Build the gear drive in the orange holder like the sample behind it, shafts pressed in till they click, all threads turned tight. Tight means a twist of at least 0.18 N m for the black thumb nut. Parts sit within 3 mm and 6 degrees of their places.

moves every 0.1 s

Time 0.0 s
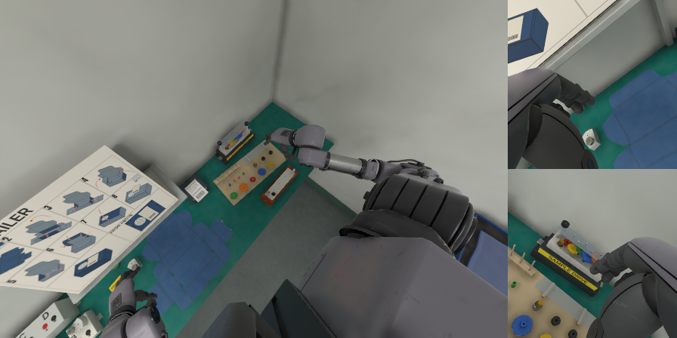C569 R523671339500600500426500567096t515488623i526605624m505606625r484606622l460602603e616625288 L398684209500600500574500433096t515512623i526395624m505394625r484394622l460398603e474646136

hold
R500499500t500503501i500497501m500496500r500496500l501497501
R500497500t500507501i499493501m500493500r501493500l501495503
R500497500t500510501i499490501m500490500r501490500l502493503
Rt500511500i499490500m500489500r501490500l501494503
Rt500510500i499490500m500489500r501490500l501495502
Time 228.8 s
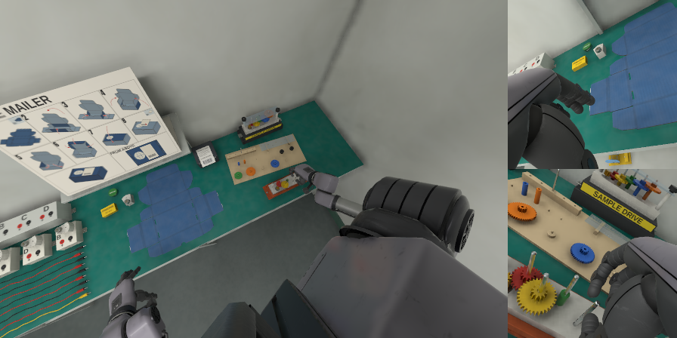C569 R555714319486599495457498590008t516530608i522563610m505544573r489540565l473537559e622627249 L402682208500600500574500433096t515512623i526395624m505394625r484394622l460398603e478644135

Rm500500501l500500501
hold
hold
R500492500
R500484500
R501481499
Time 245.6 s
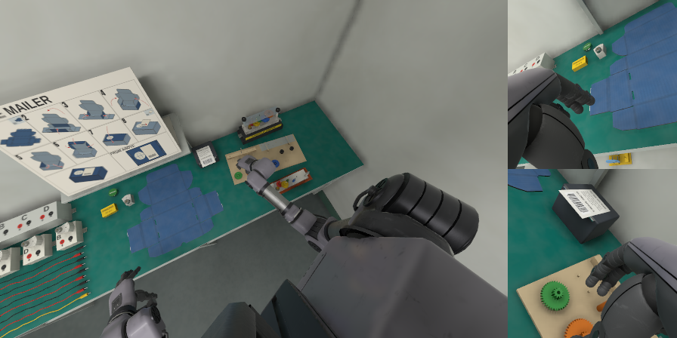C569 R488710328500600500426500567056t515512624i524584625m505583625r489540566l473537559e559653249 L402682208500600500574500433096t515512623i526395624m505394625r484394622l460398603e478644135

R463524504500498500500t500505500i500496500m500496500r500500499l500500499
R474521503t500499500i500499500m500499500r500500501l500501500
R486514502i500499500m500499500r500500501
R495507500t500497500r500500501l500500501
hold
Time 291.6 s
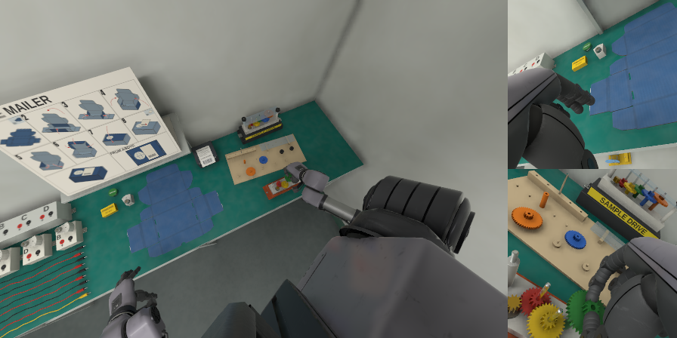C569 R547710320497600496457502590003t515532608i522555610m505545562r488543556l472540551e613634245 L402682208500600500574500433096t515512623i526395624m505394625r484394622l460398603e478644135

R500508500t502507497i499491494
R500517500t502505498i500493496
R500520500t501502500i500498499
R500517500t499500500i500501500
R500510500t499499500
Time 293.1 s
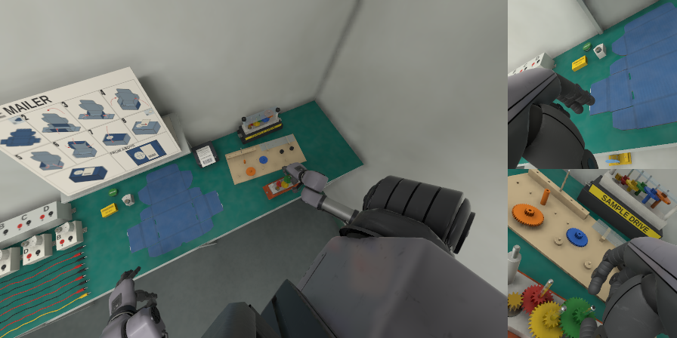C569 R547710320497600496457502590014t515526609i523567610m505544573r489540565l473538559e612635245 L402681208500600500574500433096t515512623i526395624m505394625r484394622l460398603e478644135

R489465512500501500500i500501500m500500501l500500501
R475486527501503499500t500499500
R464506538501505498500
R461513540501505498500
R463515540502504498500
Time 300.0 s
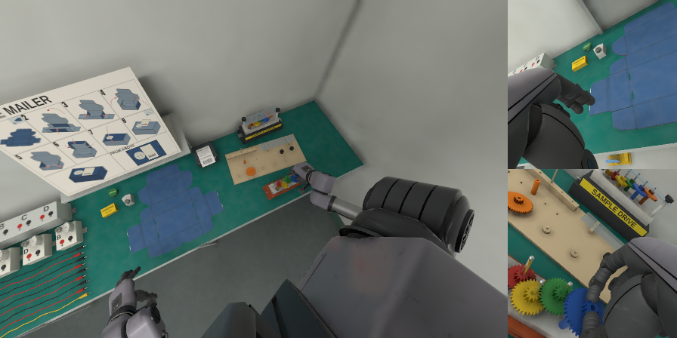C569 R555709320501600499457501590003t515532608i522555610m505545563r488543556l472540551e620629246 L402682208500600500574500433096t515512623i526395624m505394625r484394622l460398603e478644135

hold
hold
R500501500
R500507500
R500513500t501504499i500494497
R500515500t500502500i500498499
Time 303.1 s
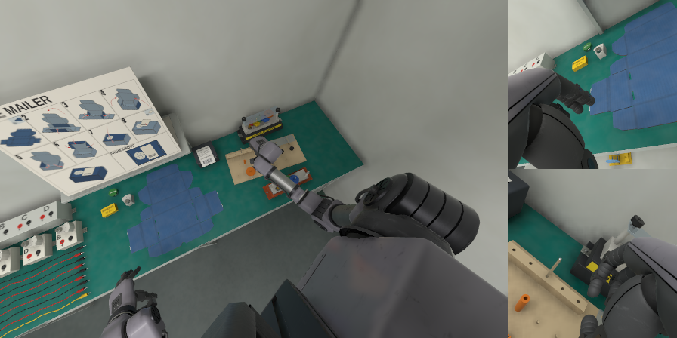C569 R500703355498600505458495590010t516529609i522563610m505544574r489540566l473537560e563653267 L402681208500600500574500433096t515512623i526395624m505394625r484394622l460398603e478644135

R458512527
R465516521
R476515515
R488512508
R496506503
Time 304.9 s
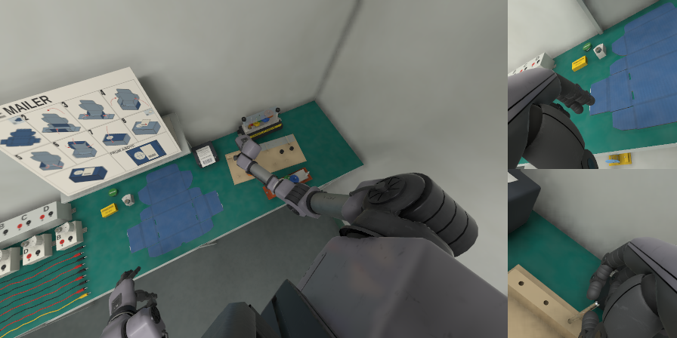C569 R483718365497600506458493590004t516533609i522560610m505544574r489540566l473537560e542649279 L402682208500600500574500433096t515512623i526395624m505394625r484394622l460398603e478644135

Rt500502500i500495500
R500500500t500502500i500495500
Rt500503499i500495499
Rt500504499i500495499
Rt500501500i500498500
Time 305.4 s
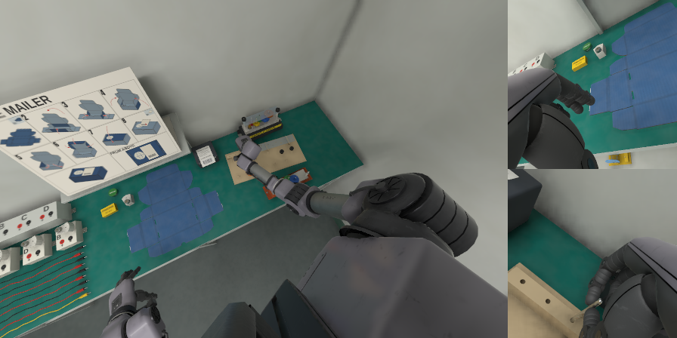C569 R483719365497600506458493590000t516537609i521553610m505544574r489540566l473537560e542648279 L402682208500600500574500433096t515512623i526395624m505394625r484394622l460398603e478644135

Rt500502499i500498499m500500499r500500499l500500499
Rt501504497i500496497m500500497r500500497l500500498
Rt501505497l500500497
Rt501505497i500495497m500500497r500500497
R500499500t501505498m500500497r500500497l500500498
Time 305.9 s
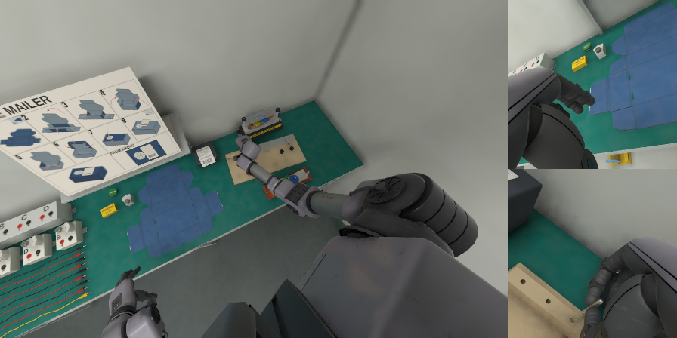C569 R483719365497600506458493590000t515537608i521552609m505544571r489540563l473537557e542648279 L402682208500600500574500433096t515512623i526395624m505394625r484394622l460398603e478644135

R500492500m500500497l500500498
R502483500m500500497r500500497l500500498
R509472496m500500497l500500498
R520467491500499500500m500500497r500501497l500501498
R534472484
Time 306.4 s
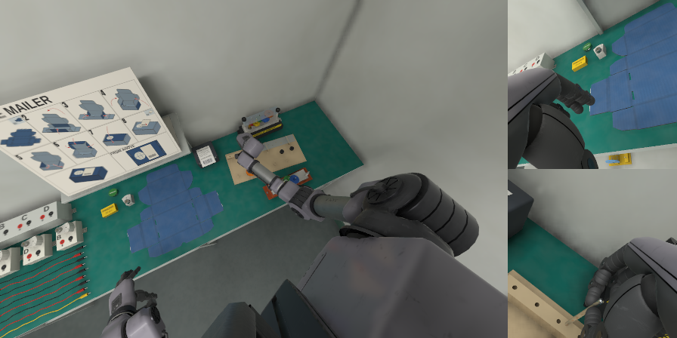C569 R485711364497600507458493590000t515537608i521552609m505544567r489540559l473537554e548651275 L402681208500600500574500433096t515512623i526395624m505394625r484394622l460398603e478644135

R545481480500498500500m500500497r500501498l500501498
R550488477
R550489477499498499500m500501498r500501498l500501498
R549489478499498500500
R550489477500498500500
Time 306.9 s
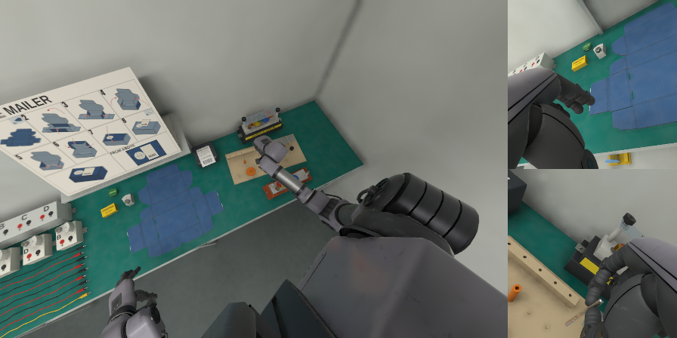C569 R510701352497600506455493589000t515537608i521552609m505545563r488542556l472539551e576652265 L402681208500600500574500433096t515512623i526395624m505394625r484394622l460398603e478644135

R550489477500498500500
R549489477500498500500
R550489478500498500500
R550489478499498500500
R550490478499498500500
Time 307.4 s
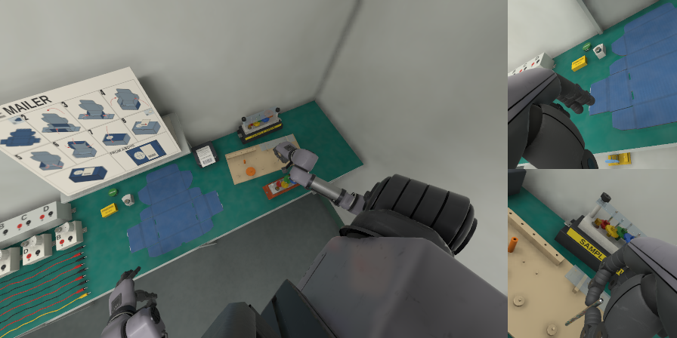C569 R536695340496600506452493587000t515537608i521552609m505545563r488542556l472539551e610638262 L402682208500600500574500433096t515512623i526395624m505394625r484394622l460398603e477644135

R550491478500498500500
R549495478
R546498478
R537501483
R524502488499500500500
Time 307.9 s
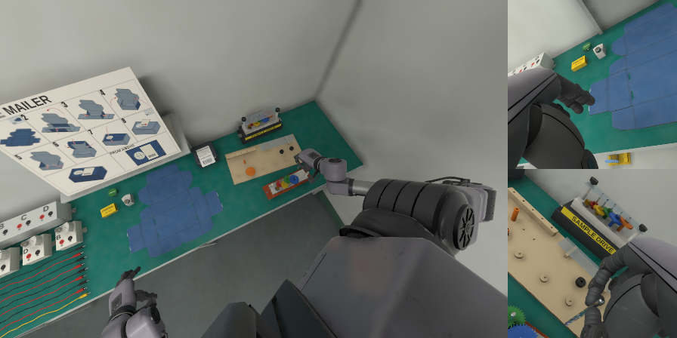C569 R559693330497600507450492586000t515537608i521552609m505545563r488542556l472539551e636607271 L402682208500600500574500433096t515512623i526395624m505394625r484394622l460398603e477644135

R511501494
hold
hold
hold
hold
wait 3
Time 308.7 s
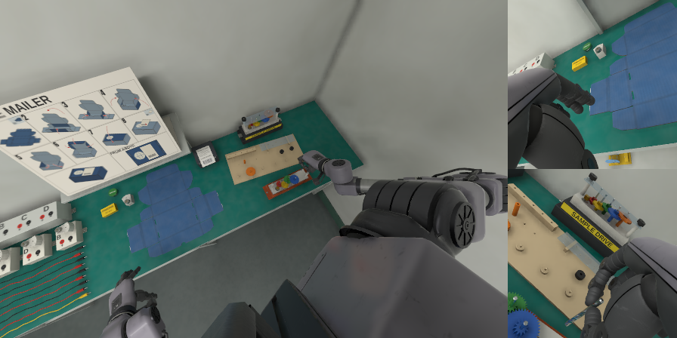C569 R562693328497600506450493586000t515537608i521552609m505545563r488542556l472539551e637602274 L402682208500600500574500433096t515512623i526395624m505394625r484394622l460398603e478644135

R499507499
R498515498499500500500
R497523496
R497527496499500500500
R497527497
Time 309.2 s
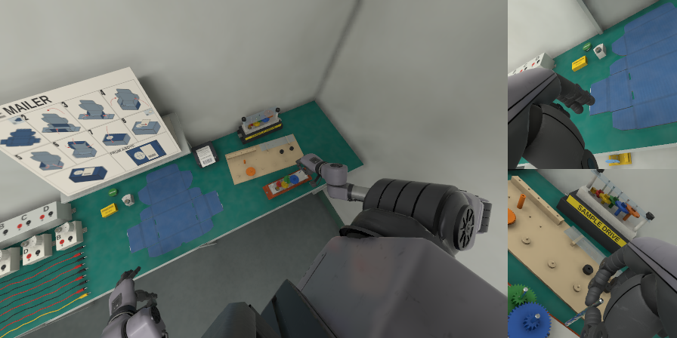C569 R561701327496600505450494586000t515537608i521552609m505545563r488542556l472539551e632615262 L402682208500600500574500433096t515512623i526395624m505394625r484394622l460398603e478644135

R498524499
R500521500
R500517500
R500510500
hold
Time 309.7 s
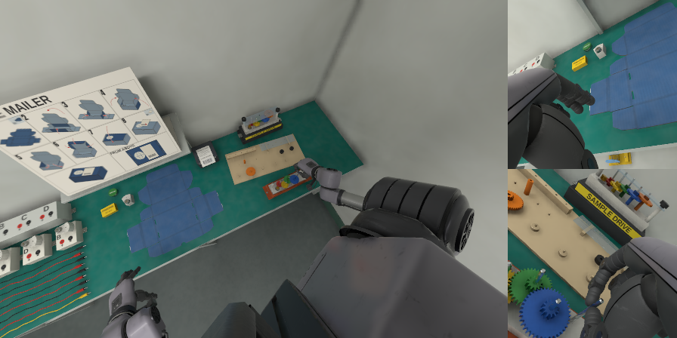C569 R560711327496600504450494586000t515537608i521552609m505545563r488542556l472539551e625624255 L402682208500600500574500433096t515512623i526395624m505394625r484394622l460398603e478644135

hold
hold
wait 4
R500501500
hold
R500501500
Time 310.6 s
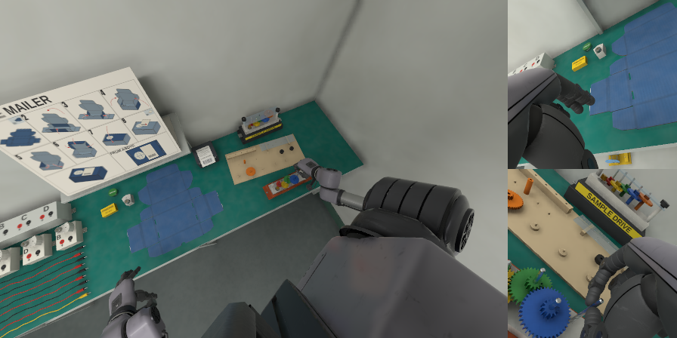C569 R560711327496600505450494586000t515537608i521552609m505545563r488542556l472539551e625624255 L402682208500600500574500433096t515512623i526395624m505394625r484394622l460398603e478644135

R500501500
R500502500
hold
R500501499
R500501499
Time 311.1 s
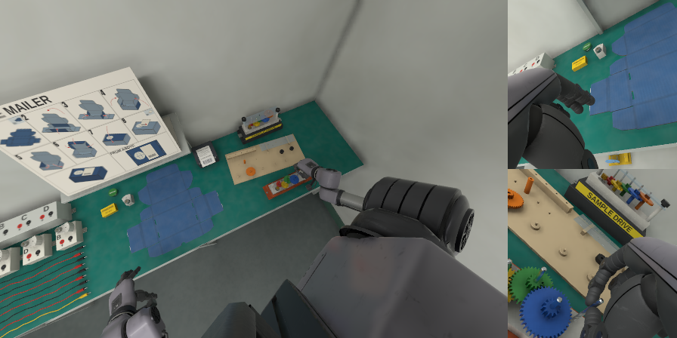C569 R560712327496600505450494586000t515537608i521552609m505545563r488542556l472539551e625624255 L402682208500600500574500433096t515512623i526395624m505394625r484394622l460398603e478644135

R500502500
R500502500
R500500500
hold
hold
hold
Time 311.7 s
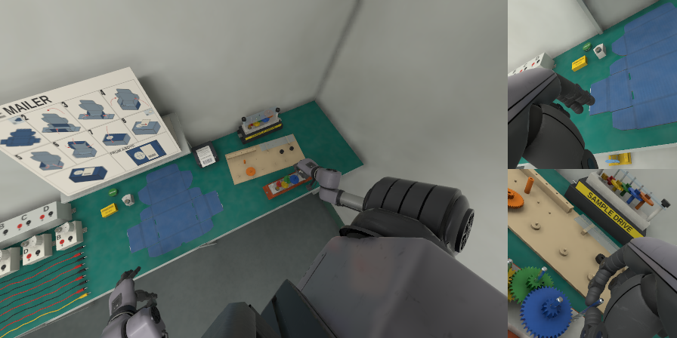C569 R560712327496600505450494586000t515537608i521552609m505545563r488542556l472539551e625624255 L402682208500600500574500433096t515512623i526395624m505394625r484394622l460398603e478644135

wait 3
R500499500
R501498500
R501498499
hold
hold
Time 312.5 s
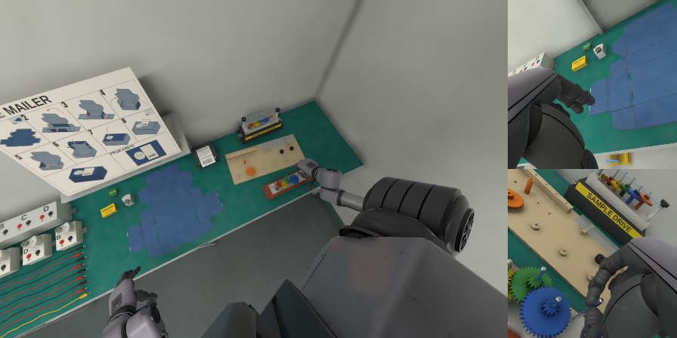C569 R561711326496600505450494586000t515537608i521552609m505545563r488542556l472539551e625624255 L402682208500600500574500433096t515512623i526395624m505394625r484394622l460398603e478644135

R500501500
hold
R500501500
R500501500
R500502500
hold
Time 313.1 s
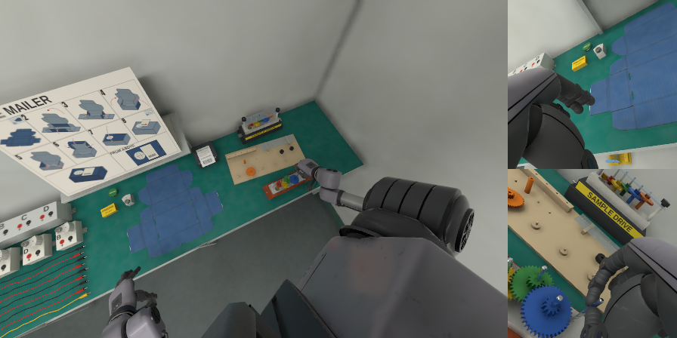C569 R561712327496600505450494586000t515537608i521552609m505545563r488542556l472539551e625624255 L402682208500600500574500433096t515512623i526395624m505394625r484394622l460398603e478644135

R500502500t503505498r500501500l500501500
R500503500
R500500500
hold
hold
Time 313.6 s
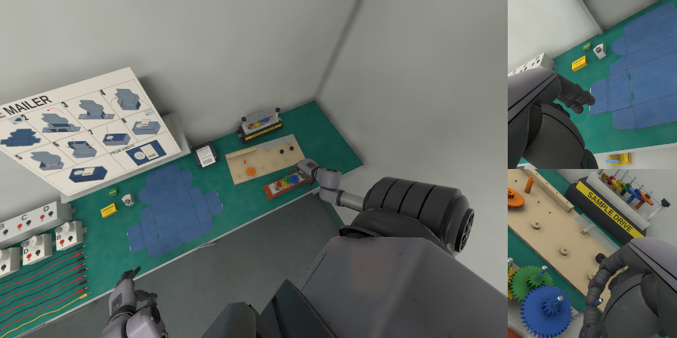C569 R561712327497600504450494586000t516537608i521552609m505545563r488543556l472540551e625624255 L402682208500600500574500433096t515512623i526395624m505394625r484394622l460398603e478644135

hold
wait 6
R500501500t501505498
hold
hold
hold
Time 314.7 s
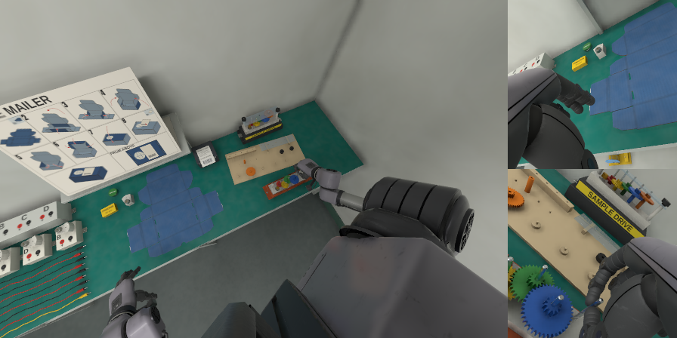C569 R561712327496600505450494586000t516537608i521552609m505545563r488543556l472540551e625625255 L402682208500600500574500433096t515512623i526395624m505394625r484394622l460398603e478644135

R500500500
R500501500
hold
hold
R500501500
hold
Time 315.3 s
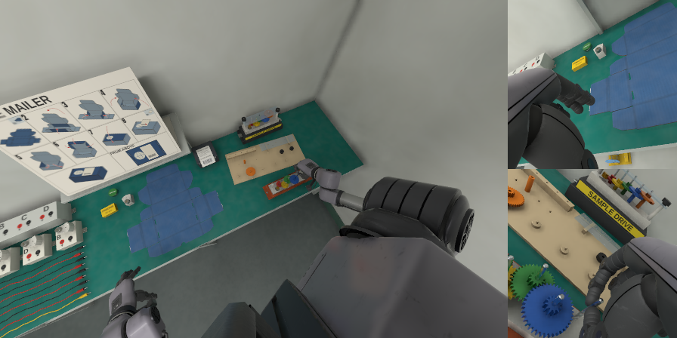C569 R561713327496600505450494586000t516537608i521552609m505545563r488543556l472540551e624625255 L402682208500600500574500433096t515512623i526395624m505394625r484394622l460398603e478644135

hold
hold
R500500500
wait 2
R500501500
R500502500
R500503500
R500503500
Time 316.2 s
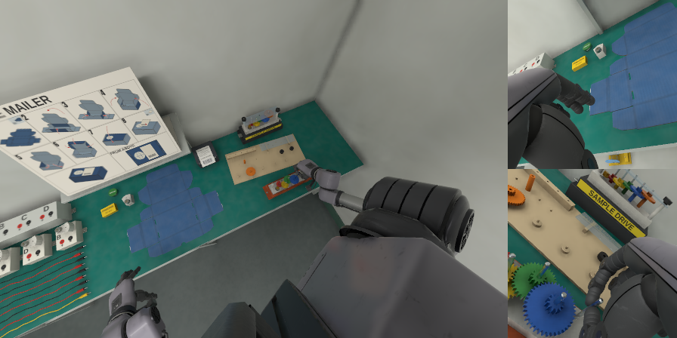C569 R561714327496600505450494586000t516537608i521552609m505545563r488543556l472540551e624625254 L402682208500600500574500433096t515512623i526395624m505394625r484394622l460398603e478644135

R500503500
R500503500
R500502500
R500501500
hold
hold
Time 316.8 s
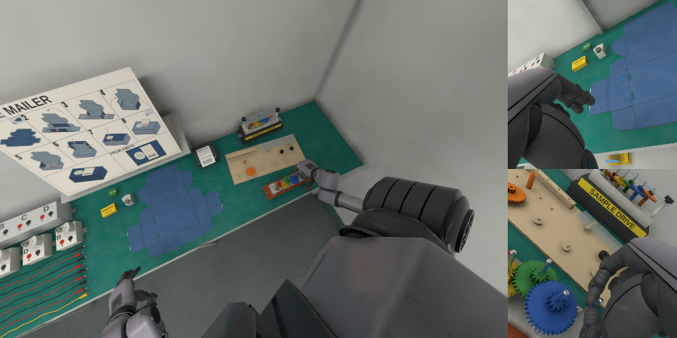C569 R561715327496600505450494586000t516537608i521552609m505545563r488543556l472540551e623626254 L402682208500600500574500433096t515512623i526395624m505394625r484394622l460398603e478644135

Rt500503499i500497498
Rt500501500i500499500
Rt500499500i500501500
hold
Rt501499500i500501500
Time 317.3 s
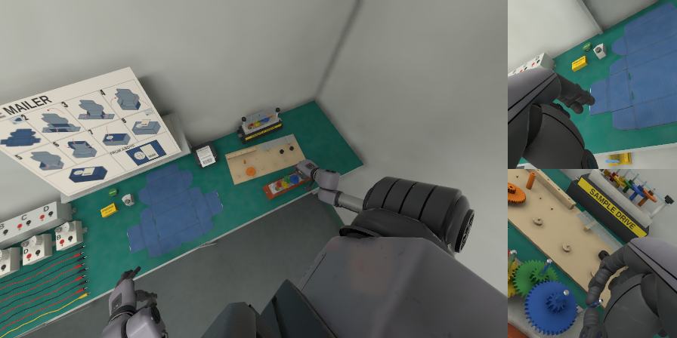C569 R561715327496600505450494586000t516536609i521553609m505545563r488543556l472540551e623626254 L402682208500600500574500433096t515512623i526395624m505394625r484394622l460398603e478644135

Rt500499500i500501500
Rt500495500i500505500
Rt500492500i501509500m500499505r500498504l500498504
Rt500494500m500498507r500497506l500499504
Rt500498500m500498507r500498507l500499504
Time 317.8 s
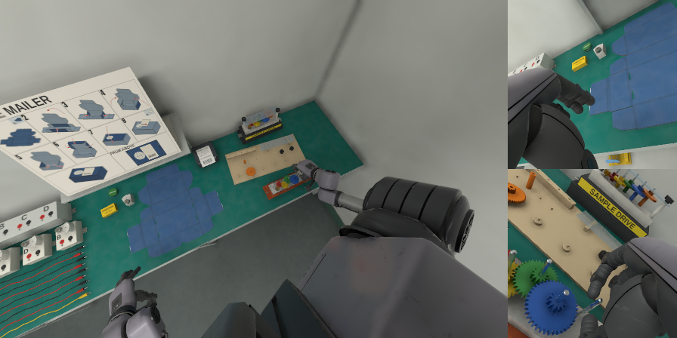C569 R561715327496600505450494586008t516529609i522561609m505543567r488541559l473539554e623626254 L402682208500600500574500433096t515512623i526395624m505394625r484394622l460398603e478644135

Rm500500506r500499506l500499504
Rt500501500m500501504r500500504l500499504
Rm500501503r500500503
hold
Rl500500501
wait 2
R500492500
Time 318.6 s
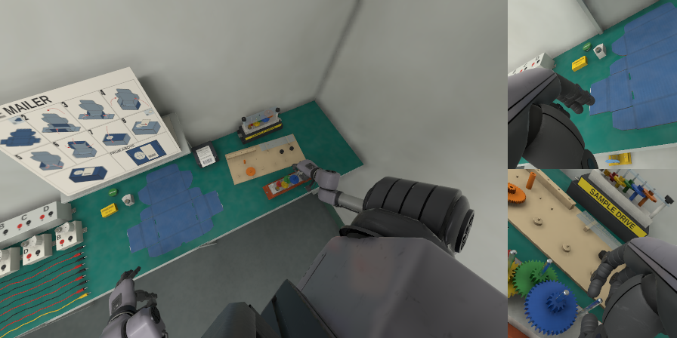C569 R561715327496600505450494586008t516530609i522563610m505544574r489540566l473538559e623626254 L402682208500600500574500433096t515512623i526395624m505394625r484394622l460398603e478644135

R500484500
R501478500
R501480498
R504487495
R507496491499500500500
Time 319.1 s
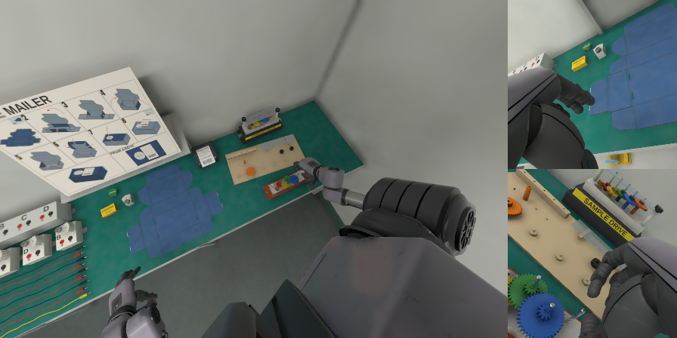C569 R561707326496600505450494586008t516530609i522563610m505544574r489540566l473538559e629619257 L402682208500600500574500433096t515512623i526395624m505394625r484394622l460398603e478644135

R507503491
R505506493
R502507497
R502507499
R501507500
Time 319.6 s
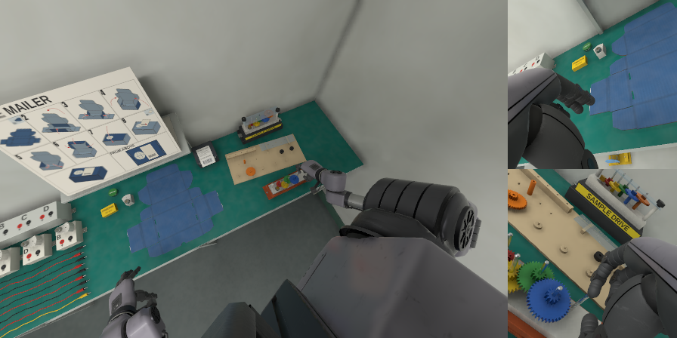C569 R564709323497600504450495586008t516530609i522563610m505544574r489540566l473538559e629619255 L402682208500600500574500433096t515512623i526395624m505394625r484394622l460398603e478644135

R500506500
R501507499
R501508499
R502508499i500503504
Ri500505505
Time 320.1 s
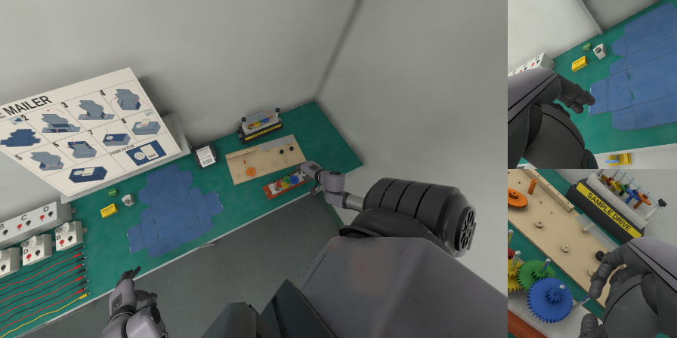C569 R563711323496600504450494586007t516530609i522560606m505544574r489540566l473538559e628620254 L402682208500600500574500433096t515512623i526395624m505394625r484394622l460398603e478644135

Ri500505506
Ri500506507
R503504497i500507507
R503497497i500507507
R500488499t500499500i501510507
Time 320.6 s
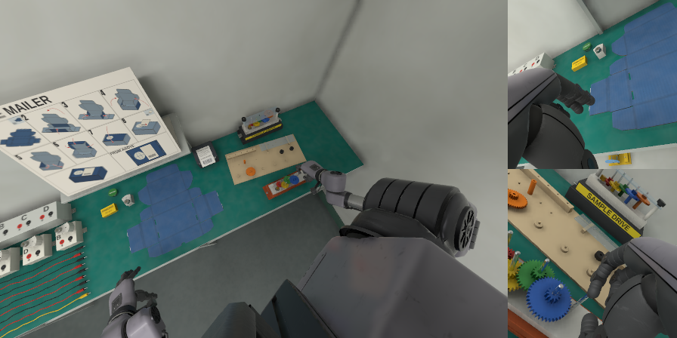C569 R564709322496600504450495586009t516530609i522563611m505544574r489540566l473538559e629619255 L402682208500600500574500433096t515512623i526395624m505394625r484394622l460398603e478644135

R488480505t500498500i501509505
R474475511500501500500i500503500
R459484515500502500500i500497497
R450497517500502499500i500496496
R443505519500502499500i500497497
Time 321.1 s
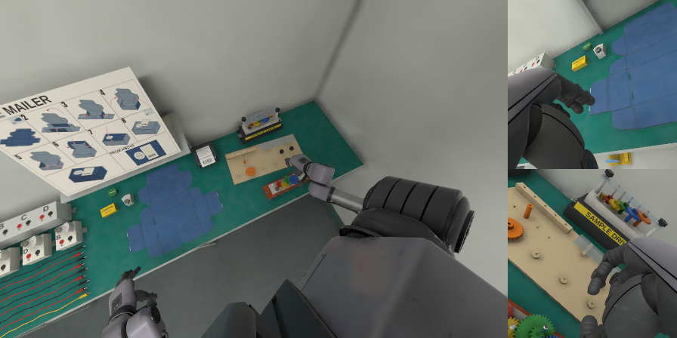C569 R547702329497600504452495588012t516528609i523566611m505544574r489540566l473538559e621628255 L402681208500600500574500433096t515512623i526395624m505394625r484394622l460398603e478644135

R442506520
R443505521500502500500
R446505520
R446505520500502499500
R445505520500502499500
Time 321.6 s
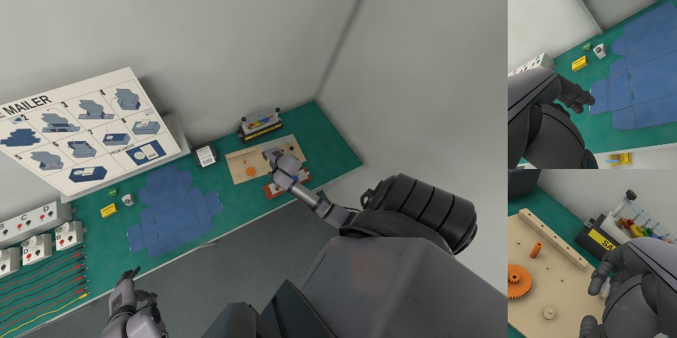C569 R521705338497600504454496589012t516528609i523566610m505544574r489540566l473538559e587649254 L402682208500600500574500433096t515512623i526395624m505394625r484394622l460398603e478644135

R444506520500503500500
R445508520
R449513518500502500500
R452518517
R464519513
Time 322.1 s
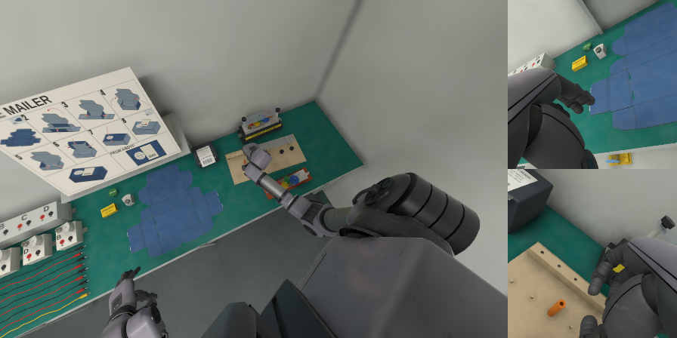C569 R491712349498600503458496590012t516528609i523566610m505544574r489540566l473538559e556653262 L402681208500600500574500433096t515512623i526395624m505394625r484394622l460398603e478644135

R477516508501500500500
R491510503
R498504501
hold
hold
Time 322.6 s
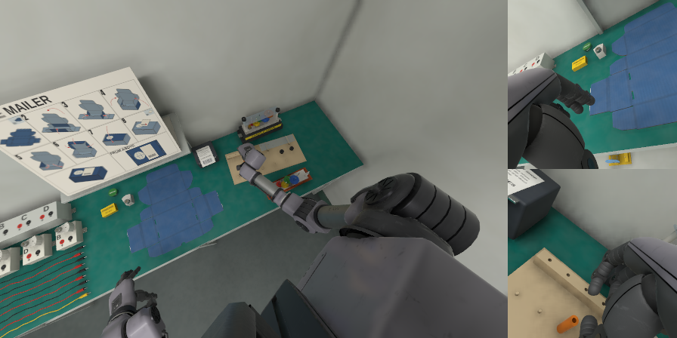C569 R487715350498600504458496590012t516528609i523565610m505544574r489540566l473538559e550652265 L402682208500600500574500433096t515512623i526395624m505394625r484394622l460398603e478644135

hold
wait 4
R500506500
R500512499
R500518499
R500520499i500498500
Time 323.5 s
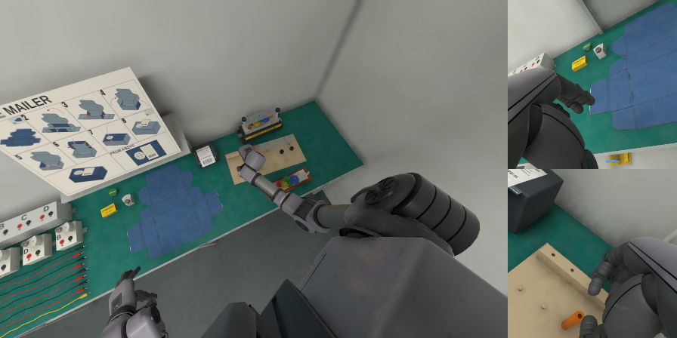C569 R488720350498600504458496590012t516528609i523566610m505544574r489540566l473538559e549652266 L402682208500600500574500433096t515512623i526395624m505394625r484394622l460398603e478644135

R500518500t500503500i500495500
R500514500
R500509500t500504500i500495500
Ri500495500
Rt500503500i500495500
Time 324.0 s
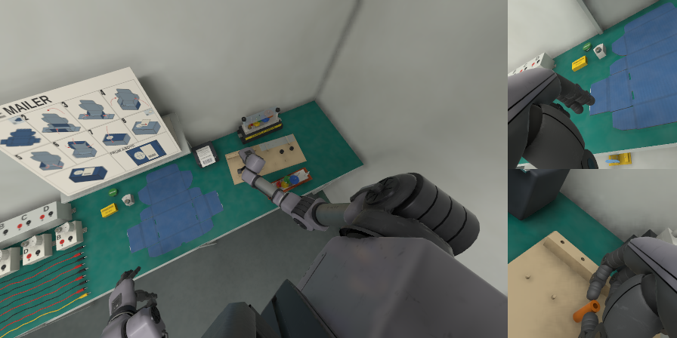C569 R488726350498600504458496590005t516532609i522559610m505544574r489540566l473538559e548652267 L402682208500600500574500433096t515512623i526395624m505394625r484394622l460398603e478644135

Rt499503500i499495500
Rt499503500i499495500
Rt500500499i500499499
Rt501503497i500497497m500500498r500500498l500500499
Rt502504497i500496496m500500497r500500497l500500497
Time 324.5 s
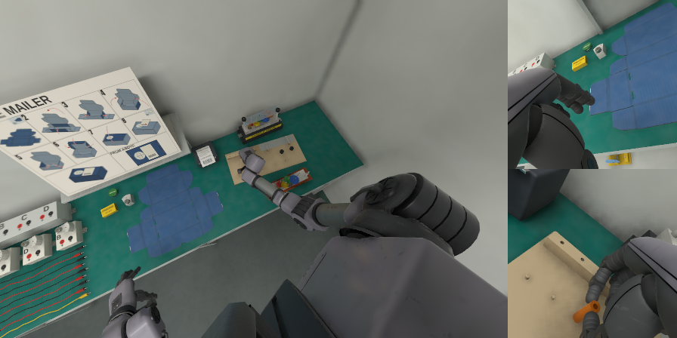C569 R488726350498600504458496590002t515533608i522555609m505544574r489540566l473538559e548652267 L402682208500600500574500433096t515512623i526395624m505394625r484394622l460398603e478644135

R500499500t501504498i500496498m500500497
R500492500t501505499i500495498m500500497r500500497
R502483499m500500497r500500497l500500498
R512474496500499500500m500500497l500500498
R525470492500498500500m500500497r500500497l500500498
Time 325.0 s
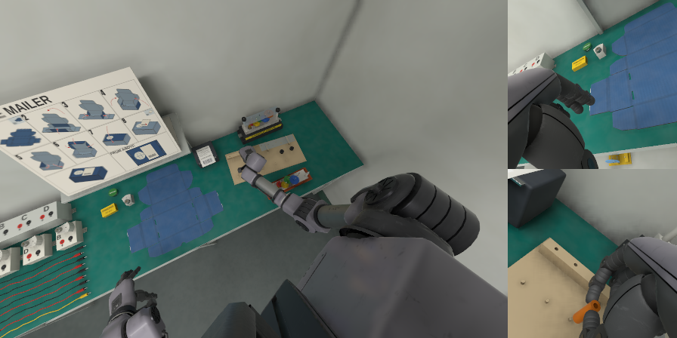C569 R489719349498600504457495590001t516534608i522555609m505544569r489540561l473538555e551652265 L402681208500600500574500433096t515512623i526395624m505394625r484394622l460398603e478644135

R539474488500497499500m500500497l500501498
R547480485500497499500
R550485484499496500500m500500497r500501498l500501498
R551486484499496500500
R551486484500496500500
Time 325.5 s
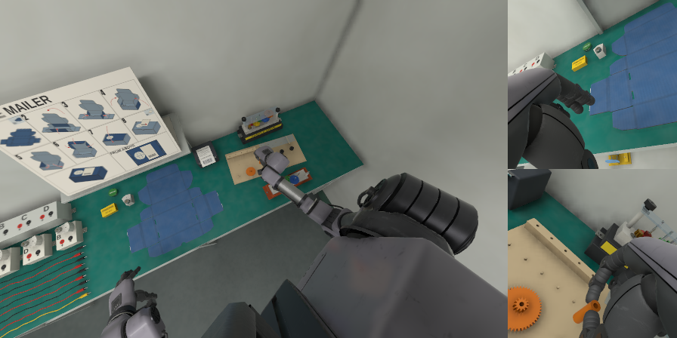C569 R512709342498600504452496588001t516534608i522555609m505544564r488541558l472539552e576652257 L402682208500600500574500433096t515512623i526395624m505394625r484394622l460398603e478644135

R551485484500496500500m500501498r500501498l500501498
R552485484500496500500
R552486484500496500500
R550487484500496500500
R550488484499496500500
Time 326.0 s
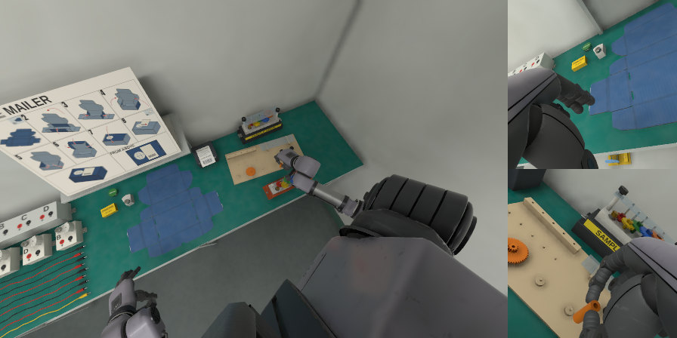C569 R538701334498600504446495584001t516534608i522555609m505545562r488542556l472540551e611637257 L402682208500600500574500433096t515512623i526395624m505394625r484394622l460398603e478644135

R550492485
R548496485
R537499488
R524501492
R511501496
